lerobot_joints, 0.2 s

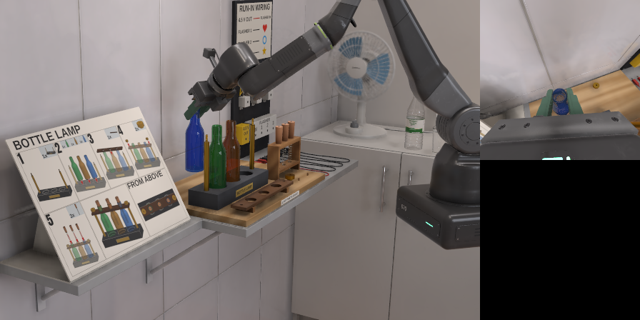R joints 12 43 82 -64 38 -84, 680 -290 226, 36 -64 -68, -87 -49 -1, 26. Torso joints 470. Camera 1041 1489 586, -26 -93 -26, -97 26 2
{"j1.pos": 12.3, "j2.pos": 42.9, "j3.pos": 82.3, "j4.pos": -64.2, "j5.pos": 37.6, "j6.pos": -84.0, "grip.pos": 23, "t1.pos": 470.0}

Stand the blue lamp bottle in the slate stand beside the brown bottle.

{"j1.pos": 15.9, "j2.pos": 38.1, "j3.pos": 91.0, "j4.pos": -69.6, "j5.pos": 33.6, "j6.pos": -79.9, "grip.pos": 0, "t1.pos": 470.0}
